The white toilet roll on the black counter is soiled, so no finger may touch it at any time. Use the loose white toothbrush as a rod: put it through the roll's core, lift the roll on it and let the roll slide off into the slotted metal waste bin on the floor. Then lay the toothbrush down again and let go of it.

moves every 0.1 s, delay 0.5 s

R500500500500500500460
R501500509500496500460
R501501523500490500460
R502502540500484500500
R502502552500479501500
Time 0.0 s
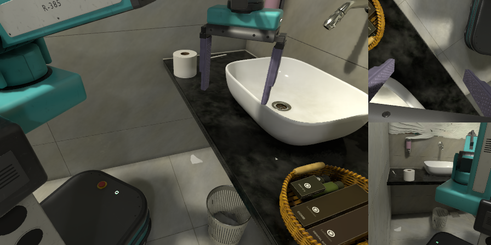C536 R528557363500600500412500548128e505494369

R503503559501475501460
R503503563501473501460
R503503565501473500464
R503503565501473500500
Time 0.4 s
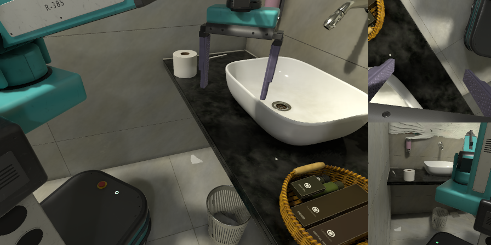C536 R529558370500600500408500539122e505494373

R503504565501473501500
R503504565501473501500
R503505565502473500500
R503505565502473500500
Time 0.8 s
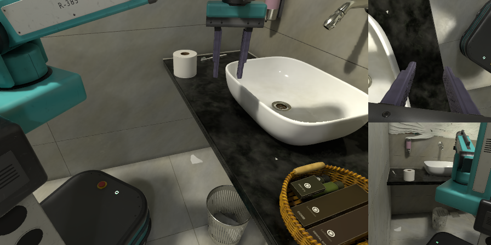C536 R529559395499600499400499504040e506495392

R502506565502473500500
R502507565501473500500
R502508565501474500500
R502509564502475500500
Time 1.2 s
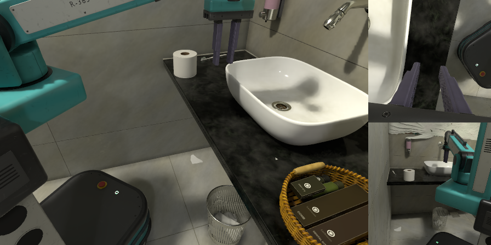C536 R530560422498600499406498465036e508496415

R501510564502475500500
R501511564502475499500
R500513564502476499500
R500514564502477500500
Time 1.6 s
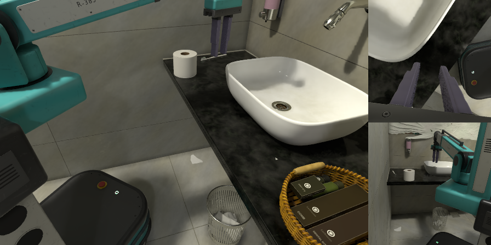C536 R531563450498600499428498431036e509498438

R499515563502477500500
R499517563502477499500
R498518563503477499500
R497518563503478500500
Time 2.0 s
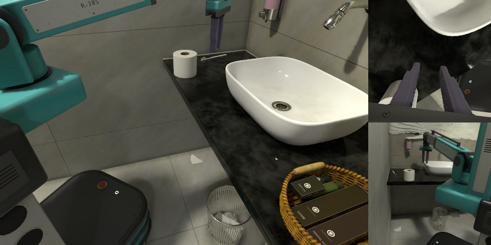C536 R531568477498600500457499410036e511501462

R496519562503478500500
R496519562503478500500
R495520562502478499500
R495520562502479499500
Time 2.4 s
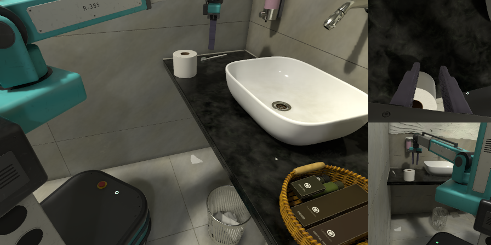C536 R530574503499600501490501401036e512507485

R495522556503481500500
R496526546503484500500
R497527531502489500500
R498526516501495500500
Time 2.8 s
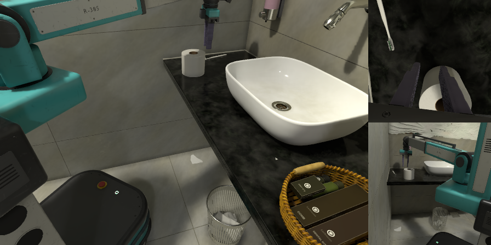C536 R528583530497600504522504403036e512514507

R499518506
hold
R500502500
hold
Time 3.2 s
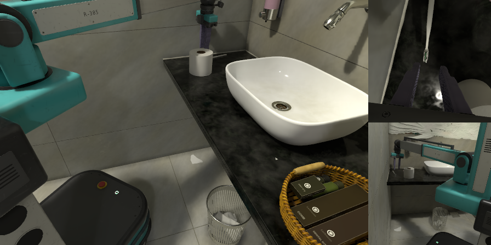C536 R526593551497600506547507412036e512522528

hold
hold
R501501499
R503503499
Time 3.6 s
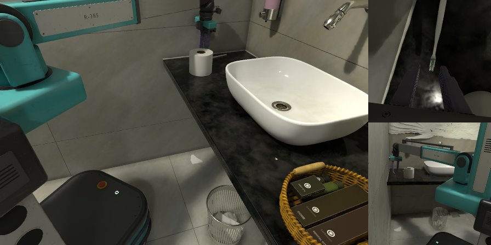C536 R526599554496600506549507413036e512529531

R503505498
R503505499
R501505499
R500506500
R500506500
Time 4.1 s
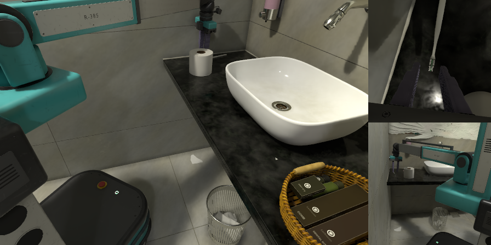C536 R526599554496600506549507413036e512529531

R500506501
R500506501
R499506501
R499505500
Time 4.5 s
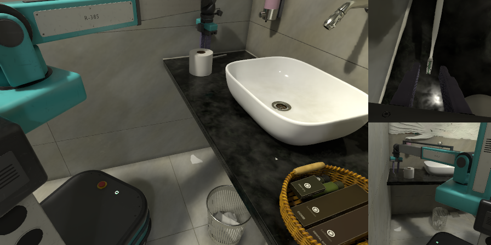C536 R527602553496600506549507413036e513531531

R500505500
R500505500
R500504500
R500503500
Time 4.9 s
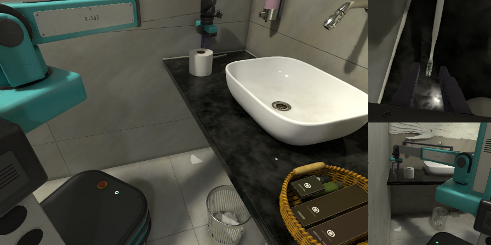C536 R527604554496600506549507413036e513533531

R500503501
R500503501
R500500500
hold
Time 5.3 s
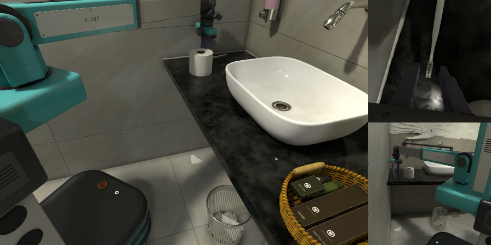C536 R527607554496600506549507413036e513535531

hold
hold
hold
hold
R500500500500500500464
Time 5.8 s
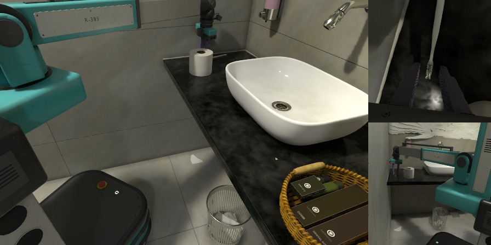C536 R527607554497600506549507413036e512536531

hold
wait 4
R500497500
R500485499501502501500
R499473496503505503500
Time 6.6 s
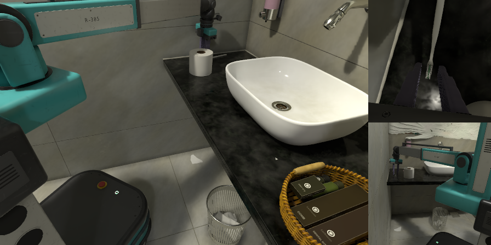C536 R527607554497600506549507413019e512536531

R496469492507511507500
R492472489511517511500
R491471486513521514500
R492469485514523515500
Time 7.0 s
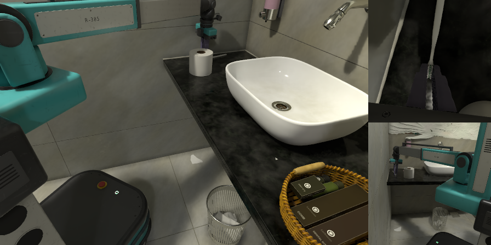C536 R527607554497600506549507413009e512536531

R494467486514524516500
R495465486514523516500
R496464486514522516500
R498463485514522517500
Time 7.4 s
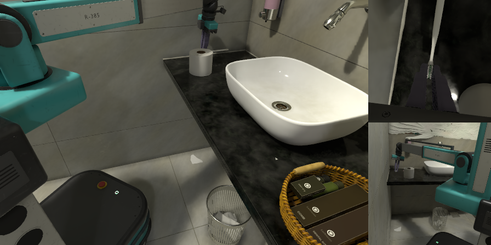C536 R525595551489598517534519408009e515527522

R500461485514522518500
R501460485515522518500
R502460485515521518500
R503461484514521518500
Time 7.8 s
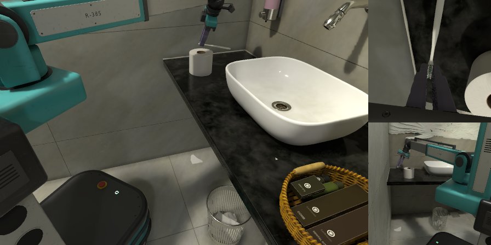C536 R523582545478588541495541409009e519521500

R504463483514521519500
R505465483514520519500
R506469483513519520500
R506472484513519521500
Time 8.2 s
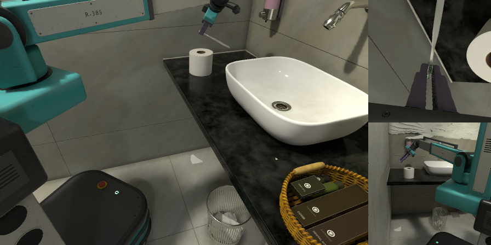C536 R522565538475571566456552427009e519517479

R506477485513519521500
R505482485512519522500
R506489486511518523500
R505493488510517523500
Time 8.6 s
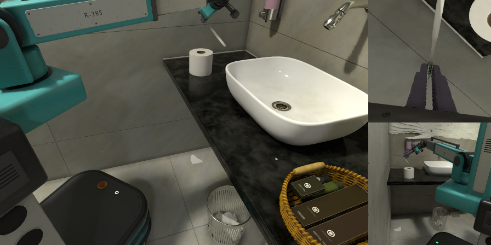C536 R524549531482550585424547456009e515517460

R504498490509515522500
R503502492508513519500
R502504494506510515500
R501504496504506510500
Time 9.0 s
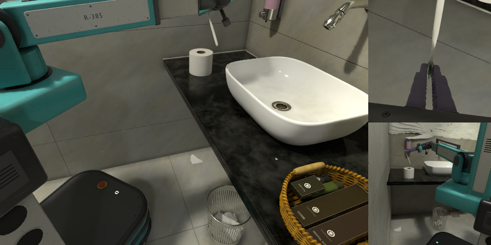C536 R526539524495530595404525487009e507520448

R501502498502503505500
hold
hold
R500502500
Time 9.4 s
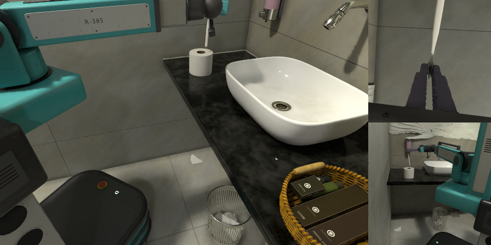C536 R528538520509517598401493510009e499526442

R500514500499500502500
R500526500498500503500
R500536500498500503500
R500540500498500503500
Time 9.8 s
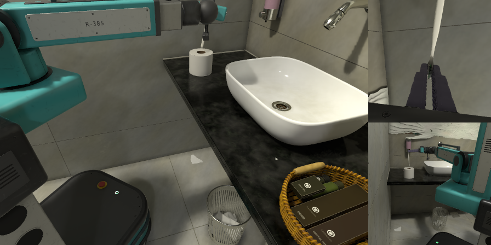C536 R529539519513514598403483516009e496529441

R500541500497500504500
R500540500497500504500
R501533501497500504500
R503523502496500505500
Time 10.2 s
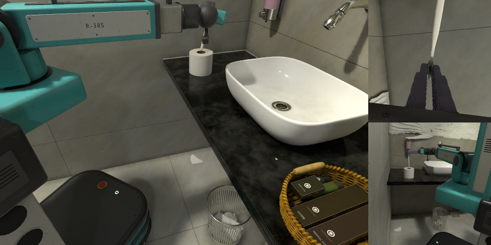C536 R529544519513516598403481516009e496532441

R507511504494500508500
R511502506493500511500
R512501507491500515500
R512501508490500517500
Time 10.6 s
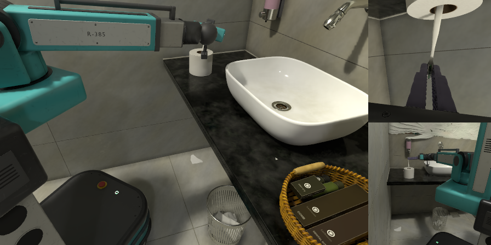C536 R529561519512519597404477517009e497544441

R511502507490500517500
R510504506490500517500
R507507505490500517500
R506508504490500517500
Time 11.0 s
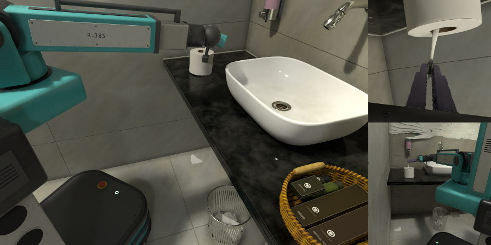C536 R531567520510527596407468519009e502544444

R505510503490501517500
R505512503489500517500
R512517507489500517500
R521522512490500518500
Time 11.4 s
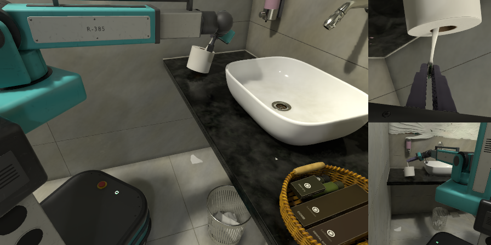C536 R536568523501543590417450525009e513537450

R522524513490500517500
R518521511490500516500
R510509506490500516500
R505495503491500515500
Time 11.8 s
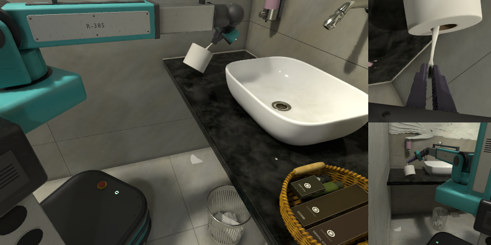C536 R538572525489555583432435534009e523533456

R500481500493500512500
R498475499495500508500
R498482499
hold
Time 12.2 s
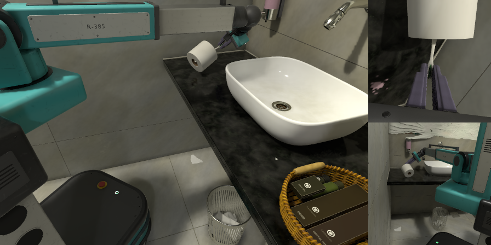C536 R546581530474562574449426544009e542537467

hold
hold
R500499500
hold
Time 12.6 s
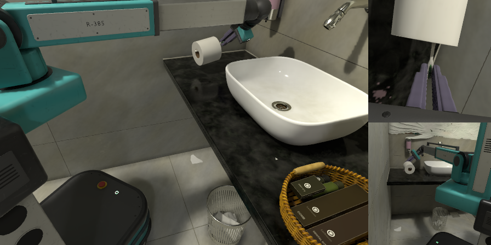C536 R547576530463564567462424553009e550530472

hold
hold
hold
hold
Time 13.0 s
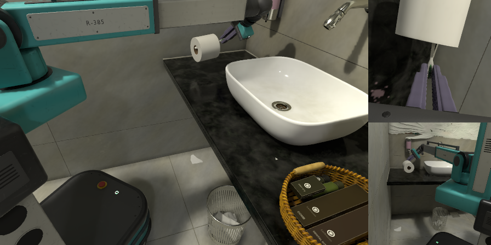C536 R547574530463565567463424553009e550529472

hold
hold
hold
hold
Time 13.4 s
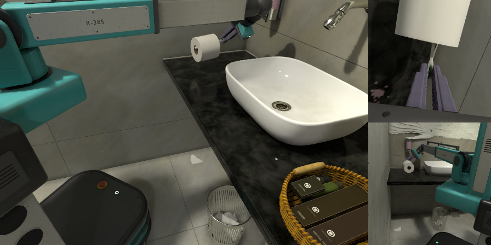C536 R547574530463564567463424553009e550529472

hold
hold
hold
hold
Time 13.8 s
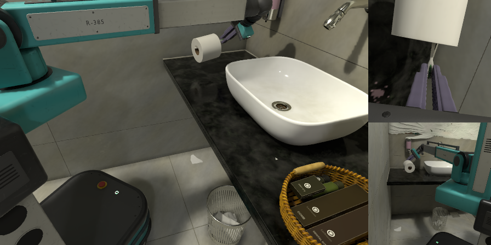C536 R547574530463564567463424553009e550529472

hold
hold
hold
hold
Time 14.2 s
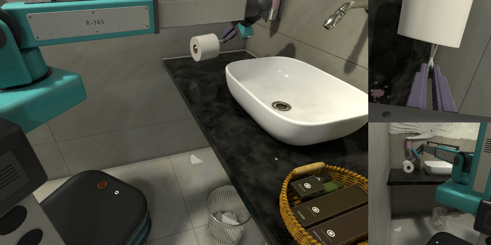C536 R547574530463564567463424553009e550529472

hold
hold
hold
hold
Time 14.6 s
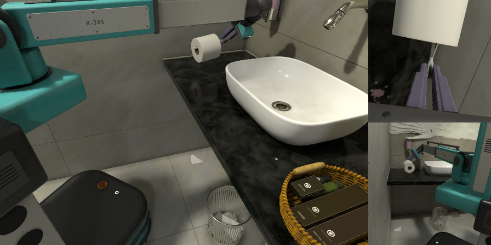C536 R547574530463564567463424553009e550529472

hold
hold
hold
hold
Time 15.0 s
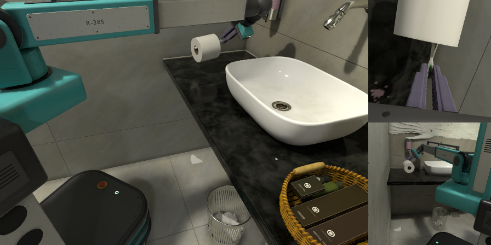C536 R547574530463564567463424553009e550529472

hold
hold
hold
hold
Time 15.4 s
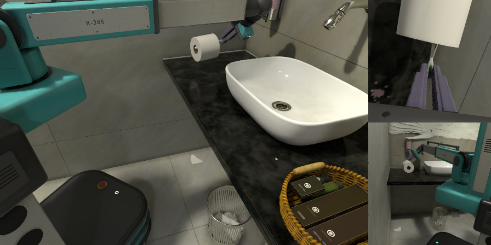C536 R547574530463564567463424553009e550529472

hold
hold
hold
hold
